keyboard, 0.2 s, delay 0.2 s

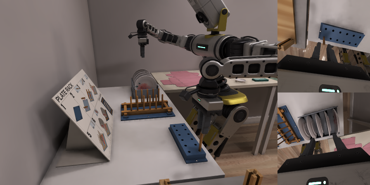R 22 165 1210, 0 100 0, -10 0 100, 58. L 212 318 484, 0 100 0, -10 0 99, 21. Base. Camera 447, -1 35 94, 100 3 0

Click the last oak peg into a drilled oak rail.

L> f35
